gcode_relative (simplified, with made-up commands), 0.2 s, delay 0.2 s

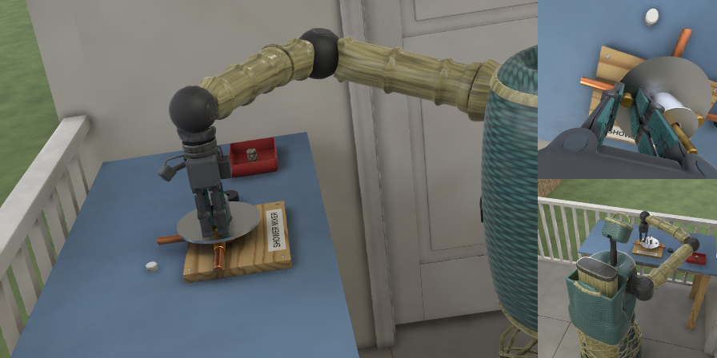R 693 110 83, 0 1 -100, 30 -95 -1, 23. Base. Camera 163 1272 702, 30 -87 -39, -95 -27 -15

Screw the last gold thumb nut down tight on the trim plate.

G91 G1 X0.3 Y-0.2 Z-0.2 A0.0 B0.0 C-0.2 S0.0
